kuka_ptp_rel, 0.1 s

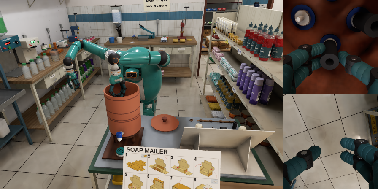R joints 76 116 -77 119 104 -73 -69, 307 -474 980, 0 0 -100, 2 100 0, 28, tips 0 -23 145, 12 22 146, -12 22 147. L joints 115 42 -82 67 -70 96 18, 541 92 1117, 0 -1 -100, 86 -52 0, 17, tips 0 18 145, 12 -16 146, -12 -16 146. Torso joints 479. Base. Camera 1433 622 1666, -81 -34 -47, -36 93 -4

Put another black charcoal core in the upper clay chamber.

R: GRIP(28.2)
L: GRIP(1.8)
L: SET_thumb({thumb_x 0.0, thumb_y -1.0, thumb_z -0.9})
